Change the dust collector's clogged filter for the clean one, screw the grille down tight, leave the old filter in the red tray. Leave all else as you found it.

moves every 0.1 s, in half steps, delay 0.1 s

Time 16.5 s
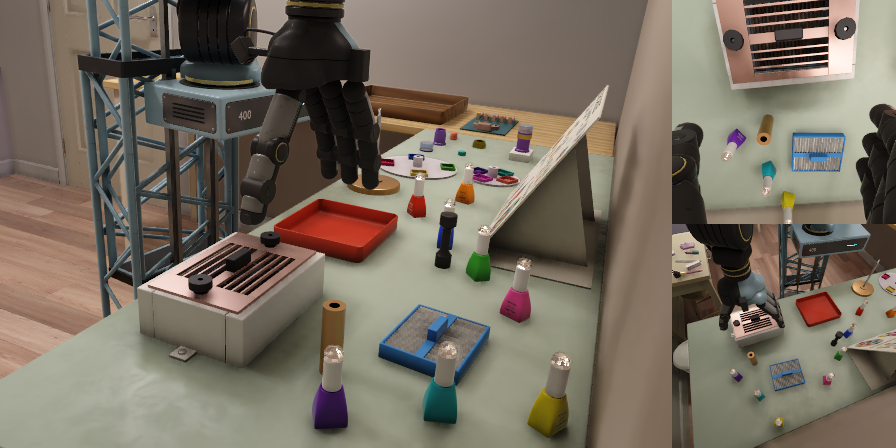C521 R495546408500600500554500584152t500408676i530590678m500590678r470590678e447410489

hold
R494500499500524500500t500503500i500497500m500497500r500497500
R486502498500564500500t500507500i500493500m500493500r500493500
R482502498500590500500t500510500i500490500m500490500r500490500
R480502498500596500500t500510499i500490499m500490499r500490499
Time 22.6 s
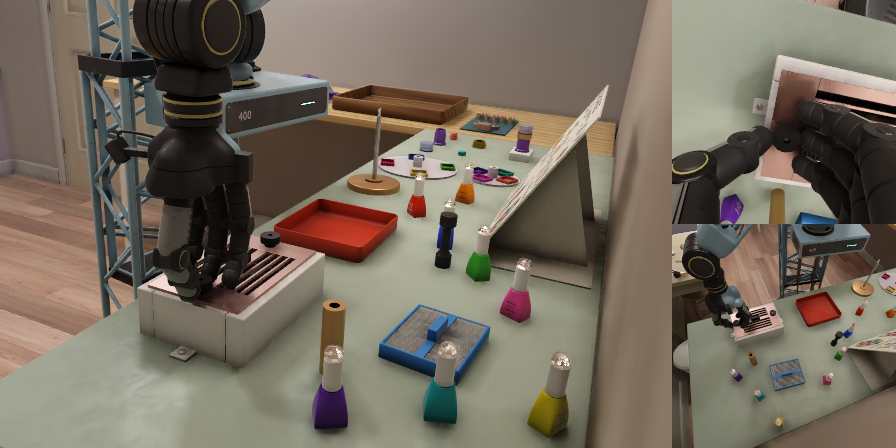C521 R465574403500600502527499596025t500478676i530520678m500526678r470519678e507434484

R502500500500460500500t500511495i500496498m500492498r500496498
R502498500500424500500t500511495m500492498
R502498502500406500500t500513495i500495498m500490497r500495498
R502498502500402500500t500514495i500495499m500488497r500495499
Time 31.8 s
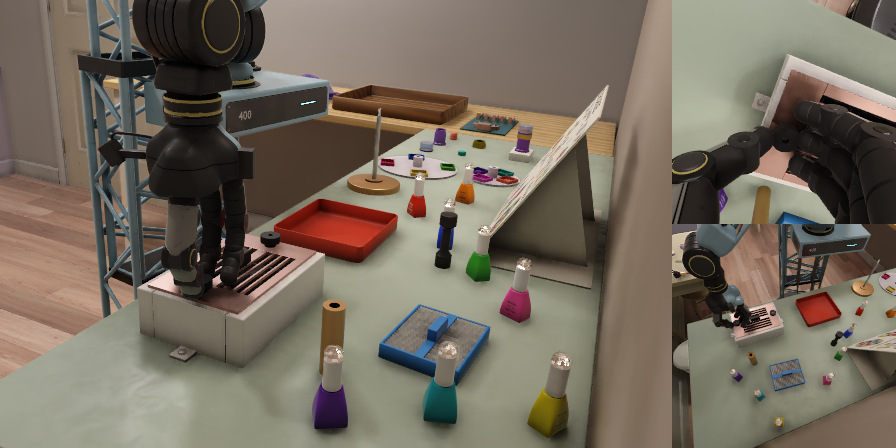C521 R465574404500600501494499600021t500478675i530517676m500523678r470515677e503431484

R502500500500404500500t500509497m500490498r500497499
R502500500500402500500t500509497i500498500r500498499
R502500502500400500500e446472497
R502500502500400500500t500509497m500489497
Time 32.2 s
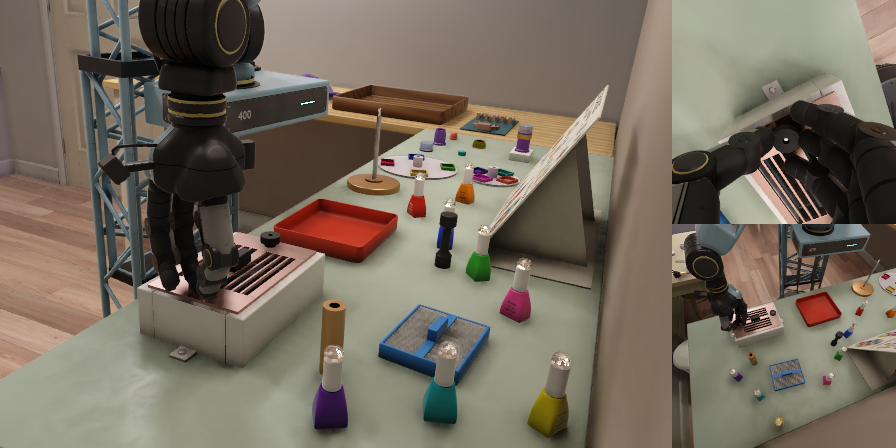C521 R466574404498600501429498570021t500479675i530514676m500523679r470512676e493425484

R500500502500400500500r500499500
R500500502500398500500
R500500502500398500500
R498498502500400500500
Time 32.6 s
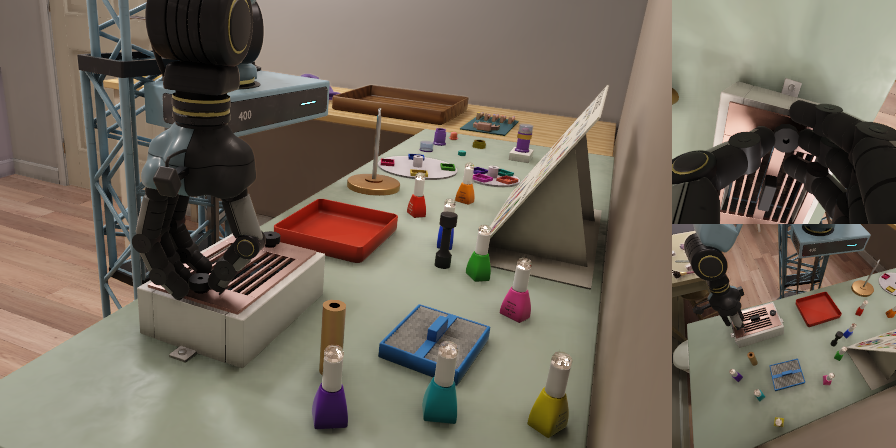C521 R466574404498600500400498501021t500479675i530513676m500523679r470511676e482421483

R498498504500400500500
R498500502500400500500
R498500502500400500500
R498500502500400500500
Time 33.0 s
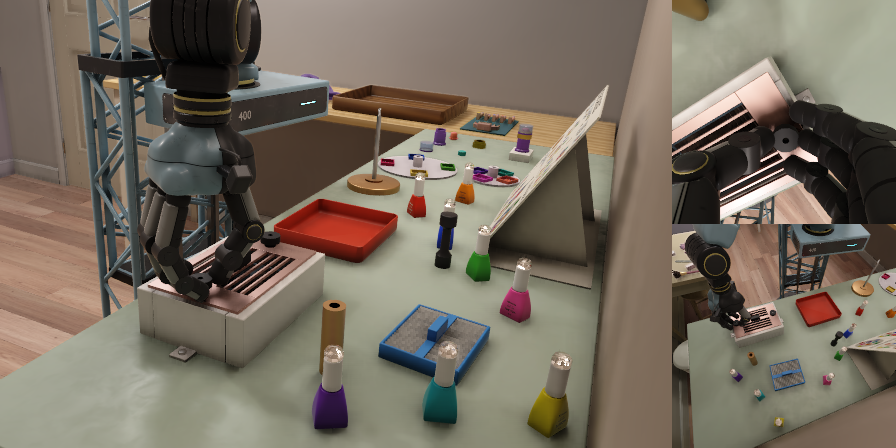C521 R466574404498600498426497432021t500479675i530513676m500523679r470511676e472418483

R496498502500398498500
R496500502502398500500
R496500500502400500500
R496498500500400500500
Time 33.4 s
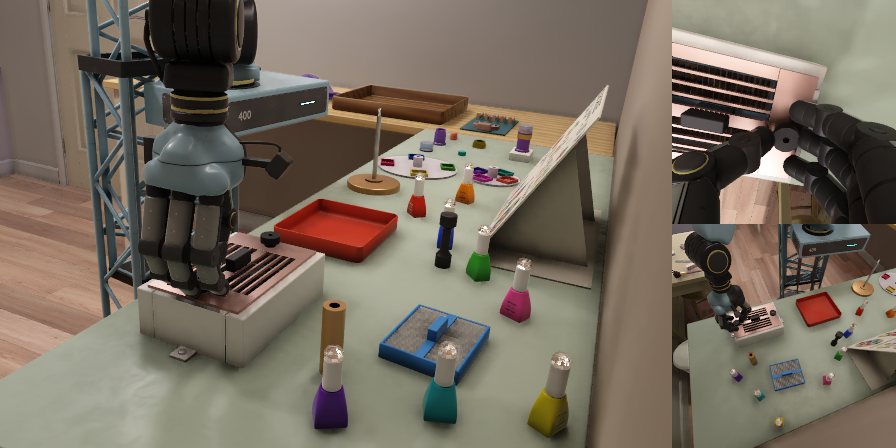C521 R466574405499600498493498400021t500479675i530513676m500523679r470511676e461416481

R496498500500400500500
R496500498500400500500e441500489
R496500498502398500500
R496498498502398500500
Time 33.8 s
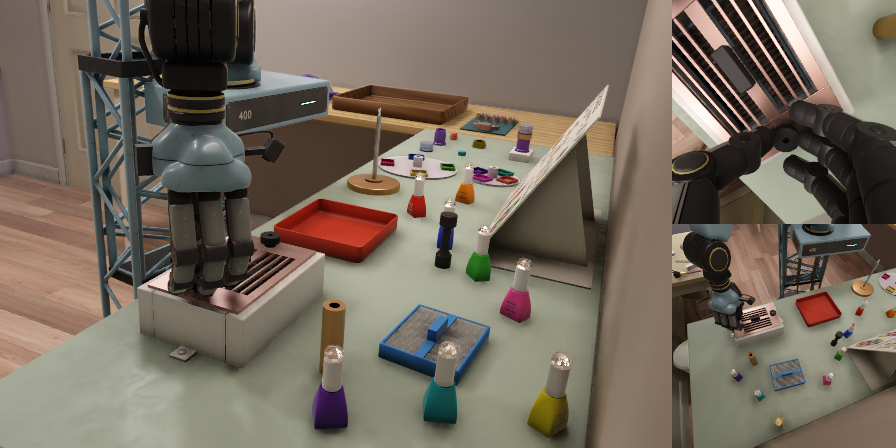C521 R465573405501600498564498423021t500479675i530513676m500523679r470511676e450416480

R496500498500400500500
R498500498500400500500
R498500496500400500500
R498500496502400500500
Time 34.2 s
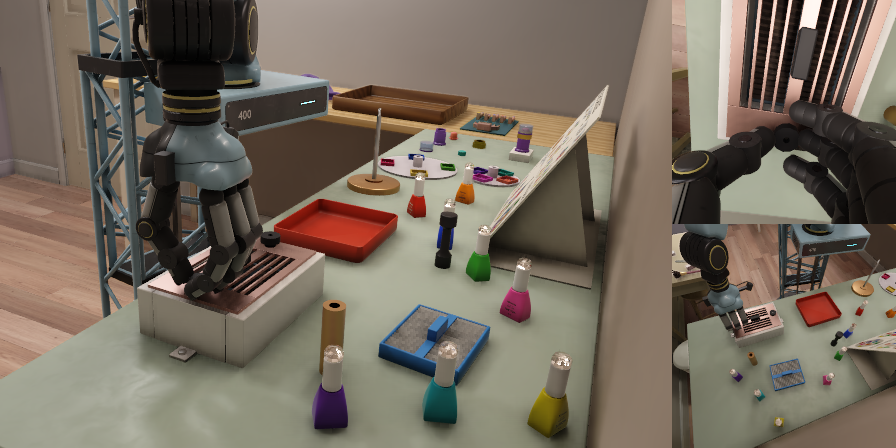C521 R465573404501600499599499489021t500479675i530513676m500523679r470511676e439417478

R498498498502400500500
R500500496500398500500
R500500498500398500500
R502500498500400500500
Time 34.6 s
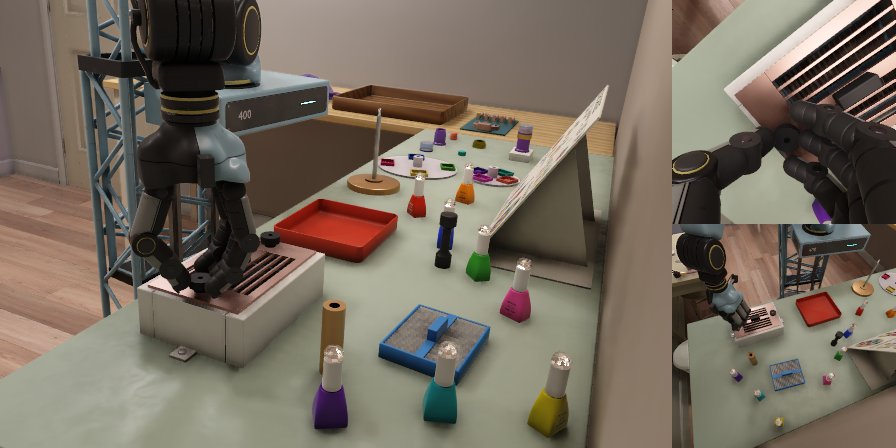C521 R465573404501600501580498560021t500480675i530513676m500524679r470511676e429420475

R502500498500400502500
R502500498500398502500
R502500500500398500500t500507498m500487496e449524490
R502500500500400500500t500506498m500489497
